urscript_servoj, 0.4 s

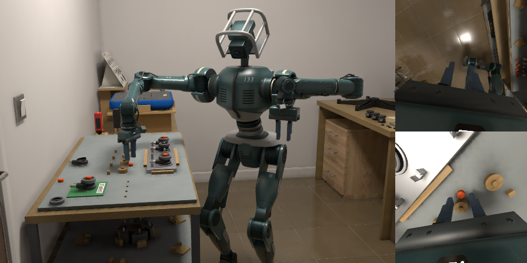R joints 100 42 -117 74 -77 73 -68, 553 -310 60, 0 -1 -100, 100 9 0, 38. L joints 113 74 -103 122 -79 95 48, 360 310 172, -1 -1 -100, 0 -100 1, 31. Torso joints 341. Base. Camera 1883 786 585, -84 -48 -24, -49 87 -2
servoj([1.7519, 0.7416, -2.0415, 1.2904, -1.3438, 1.2810, -1.1798]) # right
rq_move(168) # right
servoj([1.9771, 1.2869, -1.7992, 2.1332, -1.3755, 1.6523, 0.8414]) # left
rq_move(184) # left
set_torso([0.341])
set_base([0.000, 0.000, 0.0000])

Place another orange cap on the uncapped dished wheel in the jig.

servoj([1.7402, 0.7409, -2.0425, 1.2887, -1.3483, 1.2704, -1.1794]) # right
set_base([0.000, 0.000, -0.0003])
